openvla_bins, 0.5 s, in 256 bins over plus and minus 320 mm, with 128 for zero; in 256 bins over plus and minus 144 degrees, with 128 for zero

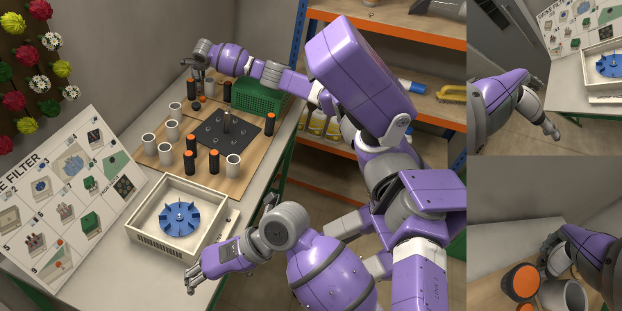R -152 -300 1475, -1 77 64, -24 -62 75, 38, tips 15 21 125, 24 73 126, 6 73 125, -10 40 66. L -27 247 706, -4 69 72, 99 -6 11, 96, tips 15 12 123, 21 -106 124, 4 -106 125, -13 -107 122. Base. Camera 882, 4 -70 -72

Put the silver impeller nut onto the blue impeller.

128 128 128 128 128 128 61 128 131 128 128 128 128 128 124 128 128 128 128 128 128 128 128 128 128 255 128 128 128 128 128 128 128 128 128 128 128 128 128 128 128
